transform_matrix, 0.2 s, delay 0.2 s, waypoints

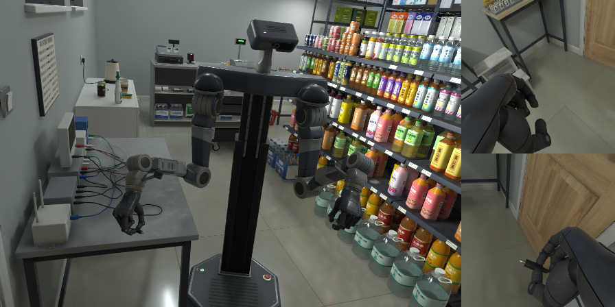R 487 -375 72, 15 33 -93, 90 -43 0, 0, tips 18 35 106, 19 56 108, 6 45 63, -10 43 56, -22 42 50. L 442 268 155, 0 -34 -94, -100 0 0, 10, tips 18 -29 106, 18 -65 108, 6 -44 74, -10 -40 66, -21 -39 60. Base. Camera 1393 -89 752, -93 0 -37, -5 99 10
right matrix: 0.399 0.904 0.153 0.487 0.843 -0.427 0.328 -0.375 0.362 -0.002 -0.932 0.072; gripper: 0.000; thumb: 0.018 0.035 0.106; index: 0.019 0.056 0.108; middle: 0.006 0.045 0.063; ring: -0.010 0.043 0.056; little: -0.022 0.042 0.050
left matrix: 0.000 -1.000 0.005 0.442 -0.939 -0.002 -0.343 0.268 0.343 -0.004 -0.939 0.155; gripper: 0.010; thumb: 0.018 -0.029 0.106; index: 0.018 -0.065 0.108; middle: 0.006 -0.044 0.074; ring: -0.010 -0.040 0.066; little: -0.021 -0.039 0.060
base: 0.000 0.000 0.000

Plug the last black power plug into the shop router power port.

right matrix: 0.396 0.906 0.152 0.485 0.843 -0.424 0.331 -0.374 0.364 -0.003 -0.931 0.073; thumb: 0.019 0.043 0.102; index: 0.020 0.048 0.104; little: -0.021 0.041 0.051
left matrix: 0.000 -1.000 0.005 0.440 -0.939 -0.002 -0.344 0.269 0.344 -0.005 -0.939 0.156; gripper: 0.011; middle: 0.006 -0.044 0.073
base: 0.012 -0.031 0.077
